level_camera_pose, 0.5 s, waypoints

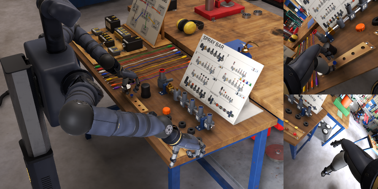R 111 963 1040, 0 100 0, 89 0 46, 96, tips 15 -12 123, 24 105 124, 6 106 125, -10 40 66, -22 39 59. L -105 1068 1664, 2 100 1, -89 2 -46, 25, tips 15 -27 125, 24 -66 126, 6 -67 125, -10 -40 66, -21 -39 59. Base. Camera 1985, -3 55 84, 100 5 0
R528741510500600500589500546096t500500500i500500500m500500500r500500500l500500500 L474767666502600501411502454025t500500500i500500500m500500500r500500500l500500500 B500500500

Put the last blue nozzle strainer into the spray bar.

Ri499500500 L474769666501600501411502454025
